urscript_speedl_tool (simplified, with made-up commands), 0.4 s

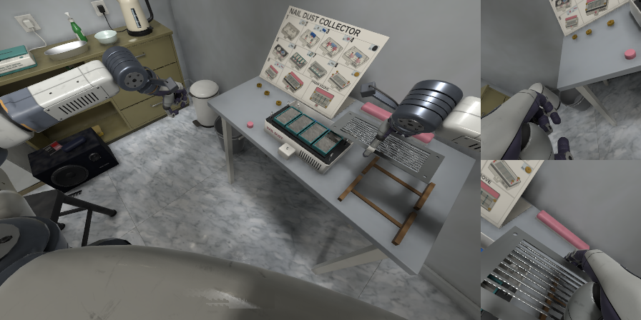R 399 405 356, 1 100 4, 75 -3 66, 96, tips 15 -20 118, 22 116 119, 4 114 121, -12 116 116, -28 107 101. L -207 417 503, 0 100 0, -37 0 -93, 11, tips 17 -29 106, 18 -66 108, 7 -43 74, -10 -40 66, -21 -40 59. Base. Head 14 54. Camera 520, 0 81 58, 100 0 0

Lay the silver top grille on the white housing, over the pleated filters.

right: speedl(in_tool([0.226, -0.077, 0.003, -0.03, 0.07, 0.01]), a=5)
right: rq_move(0)
right: set_thumb([0.000, 0.000, 0.000])
right: set_index([0.000, 0.000, 0.000])
right: set_middle([0.000, 0.000, 0.000])
right: set_ring([0.000, 0.000, 0.000])
right: set_little([0.000, 0.000, 0.000])
left: speedl(in_tool([0.000, 0.000, 0.000, 0.00, 0.00, 0.00]), a=5)
left: rq_move(226)
left: set_thumb([0.000, 0.000, 0.000])
left: set_index([0.000, 0.000, 0.000])
left: set_middle([0.000, 0.000, 0.000])
left: set_ring([0.000, 0.000, 0.000])
left: set_little([0.000, 0.000, 0.000])
set_base([0.000, 0.000, 0.000])
set_head([0.00, 0.00])
